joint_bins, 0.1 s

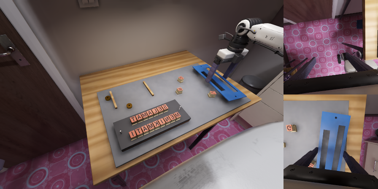R joints 91 78 -93 63 -89 89 -5, 420 -634 54, 0 0 -100, -16 -99 0, 108. L joints 65 71 -45 123 96 -112 51, 350 330 140, 0 0 -100, 1 -100 0, 128. Torso joints 293. Base. Head -25 47. Camera 142 -34 461, 62 -29 -73, -42 -91 0

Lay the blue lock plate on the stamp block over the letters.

131 131 130 138 127 133 142 194 128 128 128 128 128 128 128 255 128 128 128 128 128 128
